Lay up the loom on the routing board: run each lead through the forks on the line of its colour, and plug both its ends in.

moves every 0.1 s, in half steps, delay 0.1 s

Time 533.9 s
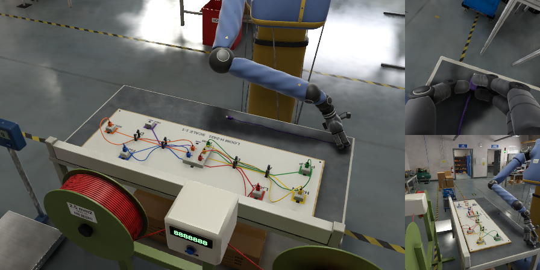C540 R680791575552582476481484403005t500484658i515507658m485515660e529694615

R493460500500498503500t500511493i500495498m500487494
R481438501498496504500t500508496i500499501m500488495e479460478
R461408501497490510500i500502502e465436466
R444382501493486515500e459416458
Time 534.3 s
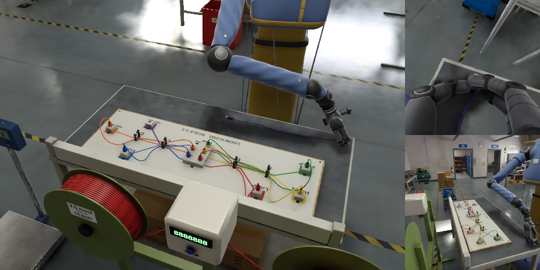C540 R677782575551583476483483403001t500485659i515501655m485516661e526690613

R427364501491484519500t500509494i500500499m500487494e453392452
R414354501492480523500t500511493i500498499m500486493e452374451
R407354501493478525500t500513492i500497498m500485492e454368457
R401364503493480525500t500514491i500496498m500483491e451368466
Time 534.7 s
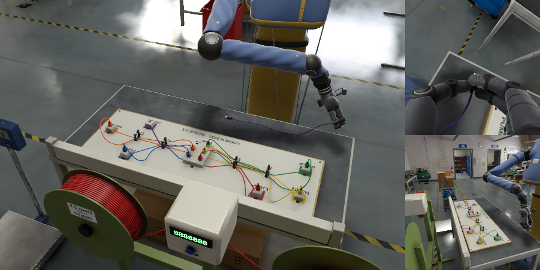C540 R661755575544587476497475403001t500485659i515502656m485516661e515668604

R385390509493480525500t500515490i500496498m500482490e439380485
R371420517493478525500e423400506
R353454522492478526500t500517490i500495498m500480489e405426529
R338482529492480526500e395444549
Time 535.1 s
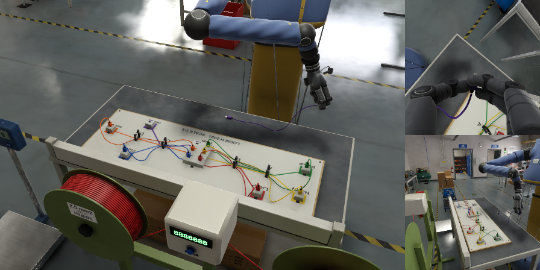C540 R636731577533591476516469406000t500486659i515499655m485516661e500644602

R329498530493480525500e383456567
R329502530492480523500t500517489i500495497m500478488e382464583
R332502531492480523500e385470593
R336502533493480525500e385472601
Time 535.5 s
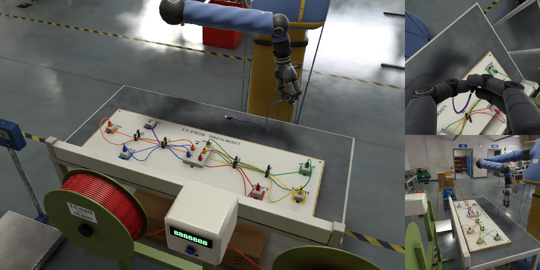C540 R599729583521594473535467412000t500486660i515499656m485517662e475634616

R341504533492482523500e398476608
R346504530492482523500e399476616
R351504526494482522500e404482624
R355502528492484520500e413482632
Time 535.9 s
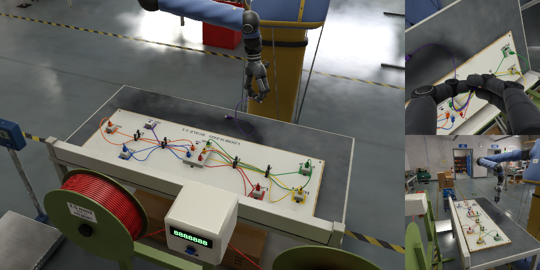C540 R564730589510594469552468421000t500486660i515499656m485517662e452628639

R358502529492484520500
R361502527492484520500
R363502525491484519500
R364500527491484519500e446482658
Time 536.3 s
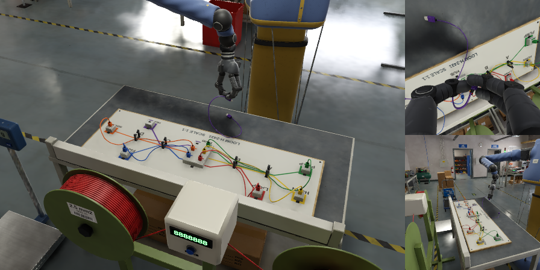C540 R532731594501593464566472430000t500486660i515499656m485517662e435625668

R364502527491484519500e458478657
R364502527491484519500e466476658
R360502528491484519500
R360502525491484519500
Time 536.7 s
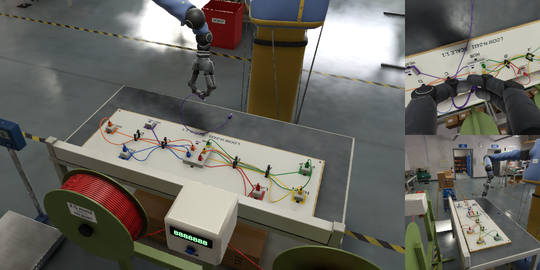C540 R501732600494591458578478441000t500486660i515499656m485517662e425621701

R382510514490482520500
R416522497488480521500m500477487
R475538469489480523500
R535550443489480523500
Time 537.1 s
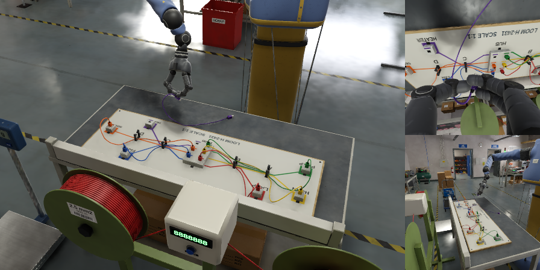C540 R475735602487586451587487453000t500486660i515499656m485517662e423618725

R579560425488482521500e511546389
R600564420490482520500e520556367
R599560426492484516500
R586562438492488513500
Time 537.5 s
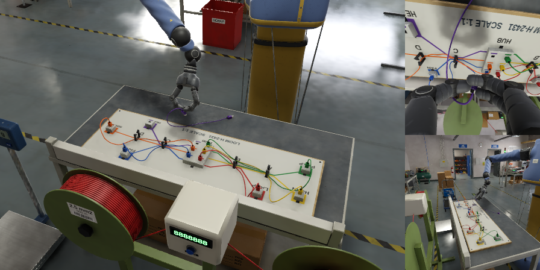C540 R486748587481580443594499467000t500486660i515499656m485516662e426627703

R561558451494492509500
R534554465496494505500
R516548478
R507540485
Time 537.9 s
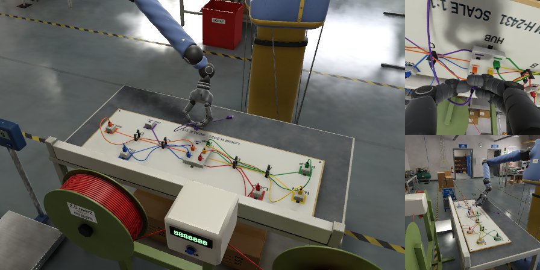C540 R498761575479577440596505473000t500486660i515499656m485516662e431638685

R505530489
R503520493
R504508499t500513492i500497498m500479488
R504500502t500510495i500500501m500482490
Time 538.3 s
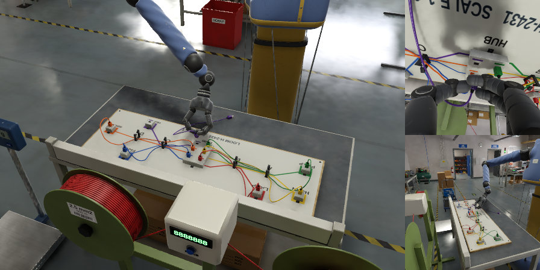C540 R498768573479577439596505474000t500486660i515499656m485516662e433642682

Rt500508496i500502501m500484491
hold
Ri500501500
hold
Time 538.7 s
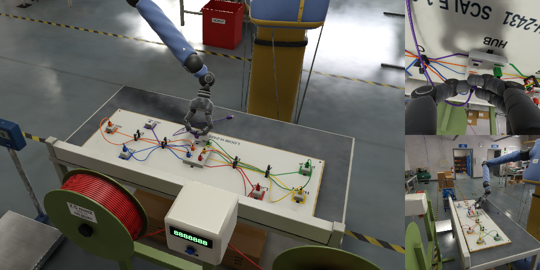C540 R498769573480577439596505474000t500486660i515500657m485516662e433642682

hold
R503502500e503498493
R503508500498500501500
R504516502
R504522505
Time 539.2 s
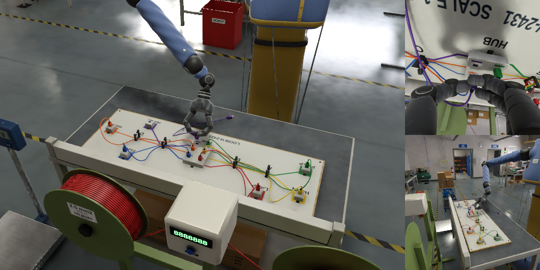C540 R498771572479576439596505474000t500486660i515500657m485516662e433642681

R502518503500500503500
R502510503
R504504502
hold
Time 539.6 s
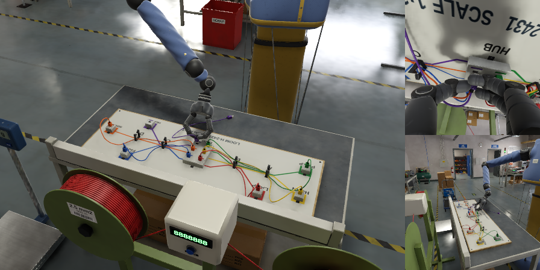C540 R498775573478576439596506474000t500486660i515500657m485516662e434645680

hold
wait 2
R500496503
R495498504
R491498504502500499500
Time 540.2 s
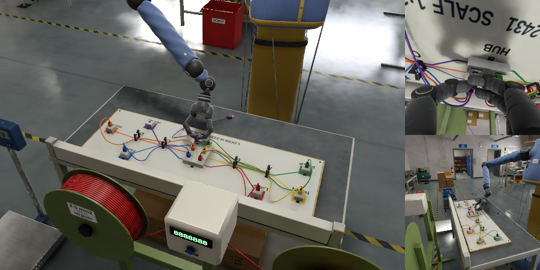C540 R498775573479576438596506474000t500486660i515500657m485516662e435645680

R492498503
R496498501
R498500501
R501502502
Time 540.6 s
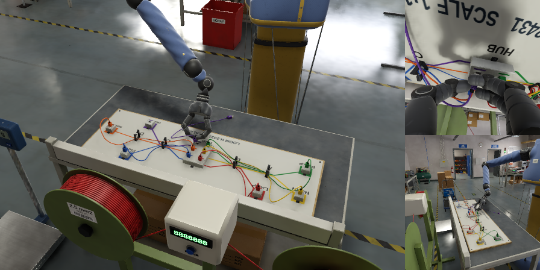C540 R496775573479576439596505474000t500486660i515500657m485516662e434645681

hold
R504502502
R501496502m500484491
hold
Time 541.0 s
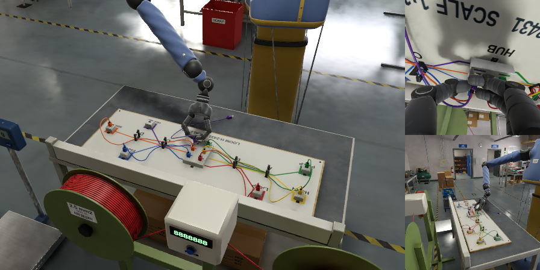C540 R496776573479576439596505474000t500486660i515500657m485516662e434645681

hold
hold
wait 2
R510496500502498499500
R514496499505498496500
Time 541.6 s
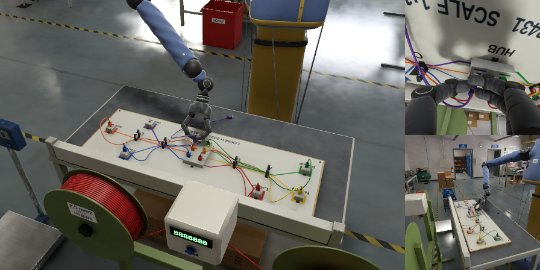C540 R496776573479576439596505474000t500485660i515500657m485516662e434645681

R512498499
R504500499
R500500500
R497498500
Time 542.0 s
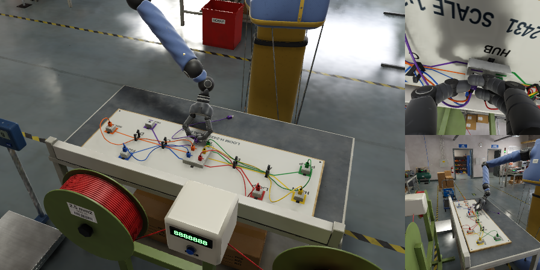C540 R498776572481578441597504475000t500485660i515500657m485516662e434645680

R496498498
R496498498500500503500
R503498500495504511500
R507500503493506517500
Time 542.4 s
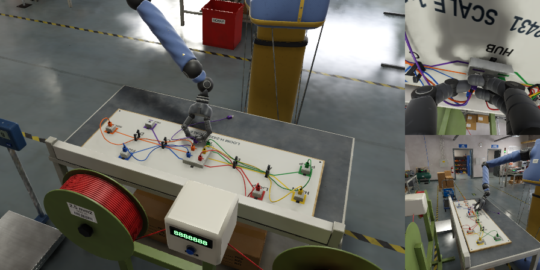C540 R497776572480578441597505475000t500485660i515500657m485516662e434645680

R508500504493498517500t500510494i500499499m500483490
R506498505495490516500t500512493i500497498m500482489
R505500504493486515500t500514492i500496498m500481489
R505500504492486513500t500515491i500495498m500479488
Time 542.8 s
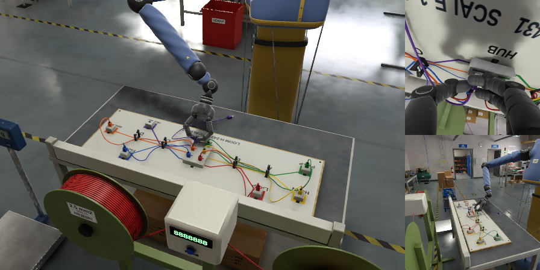C540 R498776572472572437596515475000t500485661i515500656m485516662e436647677

R508500504491500511500t500517490i500495497m500478487
R511502505490512510500t500517489i500495496m500477486e520520466
R509504506493506507500t500518489i500494496
R505504504494494505500
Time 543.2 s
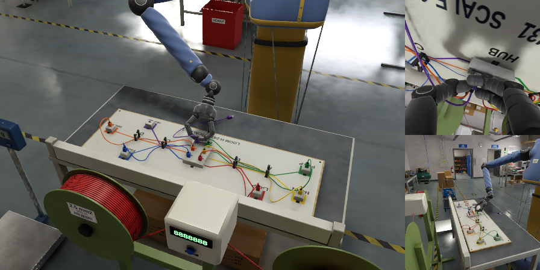C540 R499776573467566433594522475000t500486661i515498656m485515662e438650673

hold
hold
hold
R505500506498500501500
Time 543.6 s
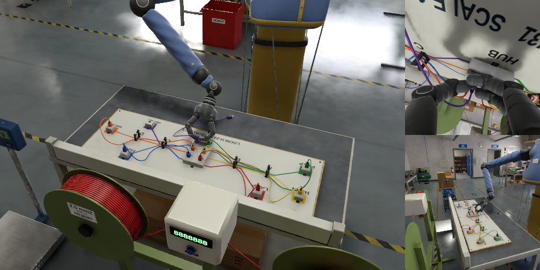C540 R499777573467564430595523477000t500486661i515498656m485515662e439649670

R505500511498502501500
R505502511493498497500
R505500511490494497500e501510504
R506500508496502505500e507526503
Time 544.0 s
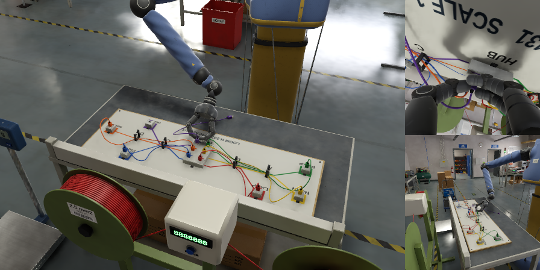C540 R499777574468562429595522476000t500486661i515498656m485515662e440650670

R508500504504510512500e514532492
R506498498504506505500e503516508
R500498497504498495500
R496498501
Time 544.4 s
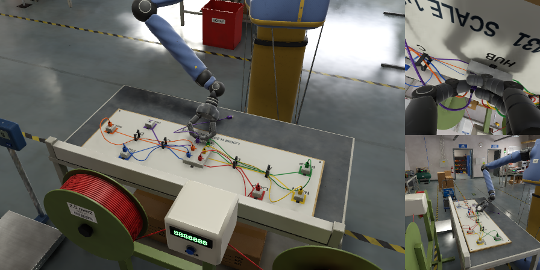C540 R500777574463561430593525473000t500486661i515498656m485516662e441654670

hold
R501498502500498500500
hold
hold
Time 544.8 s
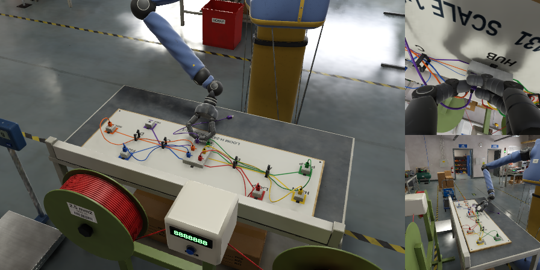C540 R499777574466563430594523475000t500486661i515498657m485516662e440653673

R503498500506500498500
R502498499511500495500
R501496502517500493500
R502496503519500491500
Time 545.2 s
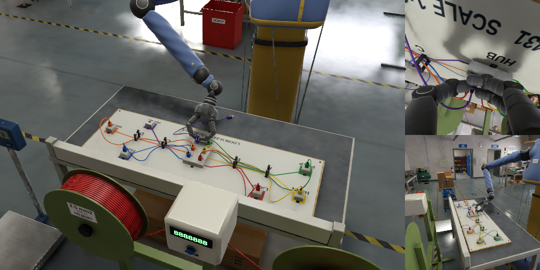C540 R499777574467566432594522476000t500486661i515498656m485516662e438653675

R501498502520498490500
R502498499525498490500
R500498500525500490500
R500502500520498493500
